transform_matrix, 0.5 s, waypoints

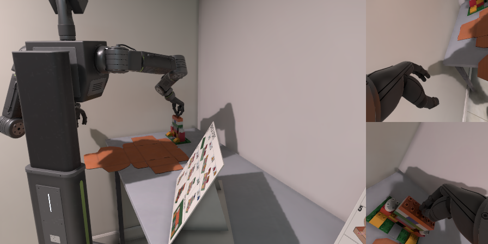R 611 -294 156, 0 0 -100, 60 -80 0, 0, tips 11 35 103, 21 38 104, 3 41 104, -9 35 51, -18 34 46. L 342 199 133, 0 0 -100, -100 0 0, 49, tips 13 -8 104, 20 -70 106, 5 -70 105, -8 -34 55, -18 -33 50. Base. Camera -958 -773 570, 93 26 -27, 27 -96 0
right matrix: 0.800 0.600 0.001 0.611 0.600 -0.800 0.001 -0.294 0.001 0.000 -1.000 0.156; gripper: 0.000; thumb: 0.011 0.035 0.103; index: 0.021 0.038 0.104; middle: 0.003 0.041 0.104; ring: -0.009 0.035 0.051; little: -0.018 0.034 0.046
left matrix: 0.003 -1.000 -0.003 0.342 -1.000 -0.003 0.001 0.199 -0.001 0.003 -1.000 0.133; gripper: 0.049; thumb: 0.013 -0.008 0.104; index: 0.020 -0.070 0.106; middle: 0.005 -0.070 0.105; ring: -0.008 -0.034 0.055; little: -0.018 -0.033 0.050
base: 0.000 0.000 0.000

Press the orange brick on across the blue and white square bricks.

right matrix: 0.800 0.600 0.000 0.571 0.600 -0.800 0.000 -0.242 0.000 0.000 -1.000 0.195; gripper: 0.053; thumb: 0.011 0.007 0.104; index: 0.023 0.071 0.107; middle: 0.003 0.072 0.106; ring: -0.009 0.035 0.054; little: -0.018 0.034 0.047
left matrix: 0.003 -1.000 -0.003 0.341 -1.000 -0.003 0.001 0.198 -0.001 0.003 -1.000 0.133; thumb: 0.013 -0.009 0.104; middle: 0.006 -0.070 0.105
